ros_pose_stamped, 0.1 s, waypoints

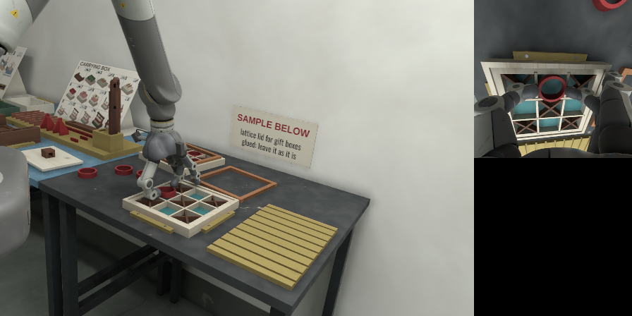R 487 262 31, 12 4 -99, 86 49 13, 45, tips 0 -37 159, 30 104 173, 0 31 161, -30 99 174. Camera 175 -613 447, 49 81 -31, 87 -48 11
pose: {position: {x: 0.4866, y: 0.2617, z: 0.0308}, orientation: {x: 0.501, y: 0.863, z: 0.049, w: 0.042}}
gripper: {position: 0.0448}
thumb: {thumb_x: 0.0000, thumb_y: -0.0367, thumb_z: 0.1590}
index: {index_x: 0.0303, index_y: 0.1039, index_z: 0.1728}
middle: {middle_x: 0.0000, middle_y: 0.0315, middle_z: 0.1610}
ring: {ring_x: -0.0303, ring_y: 0.0992, ring_z: 0.1742}

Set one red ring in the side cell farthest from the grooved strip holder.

pose: {position: {x: 0.4869, y: 0.2610, z: 0.0302}, orientation: {x: 0.501, y: 0.861, z: 0.081, w: 0.034}}
gripper: {position: 0.0311}
thumb: {thumb_x: 0.0000, thumb_y: -0.0342, thumb_z: 0.1583}
index: {index_x: 0.0303, index_y: 0.1085, index_z: 0.1696}
middle: {middle_x: 0.0000, middle_y: 0.0258, middle_z: 0.1589}
ring: {ring_x: -0.0303, ring_y: 0.0991, ring_z: 0.1743}
